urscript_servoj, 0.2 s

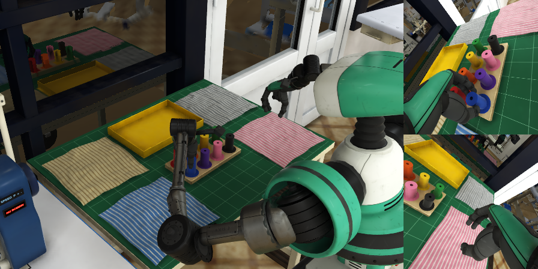R joints 108 75 -92 122 -113 69 -129, 511 -262 950, -1 0 -100, 100 1 -1, 38, tips 15 20 124, 24 73 125, 7 73 125, -10 41 66, -22 39 60. L joints 60 32 -46 97 57 -73 4, 571 61 866, -3 -4 -100, -74 68 0, 25, tips 15 -25 124, 25 -65 126, 6 -65 125, -10 -43 56, -22 -42 51. Torso joints 198. Base. Camera -272 853 1764, 58 -58 -57, -68 -73 4
servoj([1.8794, 1.3160, -1.6019, 2.1349, -1.9782, 1.2041, -2.2544]) # right
rq_move(154) # right
set_thumb([0.015, 0.020, 0.124]) # right
set_index([0.024, 0.073, 0.125]) # right
set_middle([0.007, 0.073, 0.125]) # right
set_ring([-0.010, 0.041, 0.066]) # right
set_little([-0.022, 0.039, 0.060]) # right
servoj([1.0469, 0.5511, -0.7967, 1.6888, 1.0005, -1.2816, 0.0664]) # left
rq_move(190) # left
set_thumb([0.015, -0.025, 0.124]) # left
set_index([0.025, -0.065, 0.126]) # left
set_middle([0.006, -0.065, 0.125]) # left
set_ring([-0.010, -0.043, 0.056]) # left
set_little([-0.022, -0.042, 0.051]) # left
set_torso([0.198])
set_base([0.000, 0.000, 0.0000])

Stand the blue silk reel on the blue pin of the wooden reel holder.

rq_move(152) # right
set_little([-0.021, 0.039, 0.060]) # right
rq_move(182) # left
set_thumb([0.015, -0.024, 0.124]) # left
set_index([0.025, -0.068, 0.126]) # left
set_middle([0.006, -0.067, 0.125]) # left
set_little([-0.022, -0.042, 0.050]) # left
set_base([0.000, 0.000, 0.0002])
